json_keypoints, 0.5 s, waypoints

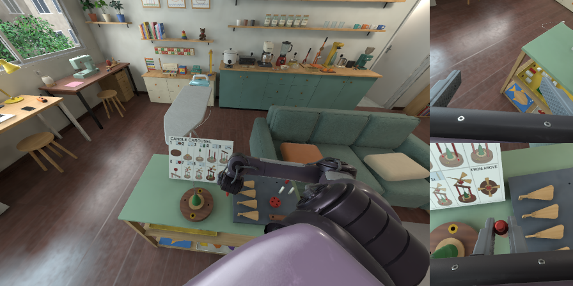R 418 -320 254, 44 -40 -80, -68 -74 0, 17. L 241 398 347, 83 -2 -56, 7 -99 13, 110. Base. Head -34 43. Camera 138 -30 874, 60 -42 -69, -56 -83 1
{"right": {"points": [365.5, -271.6, 350.8, 430.5, -306.4, 254.4, 405.6, -333.5, 254.4]}, "left": {"points": [141.0, 400.2, 413.6, 245.0, 333.8, 355.2, 236.1, 462.4, 338.1]}, "base": [0.0, 0.0, 0.000], "head": [-0.596, 0.752]}

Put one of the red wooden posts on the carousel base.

{"right": {"points": [411.5, -84.3, 330.9, 473.9, -120.1, 234.4, 461.6, -135.9, 234.3]}, "left": {"points": [140.5, 400.1, 413.7, 244.5, 333.8, 355.4, 235.7, 462.3, 338.3]}, "head": [-0.594, 0.753]}
